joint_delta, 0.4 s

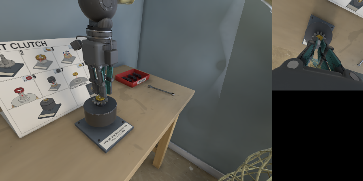R joints 128 31 30 90 -51 -60 -109, 827 -286 168, 0 0 -100, -66 -75 0, 12. Torso joints 669. Camera 804 76 375, -20 -84 -50, -98 18 10

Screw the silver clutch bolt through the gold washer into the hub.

R499499499501498503502498
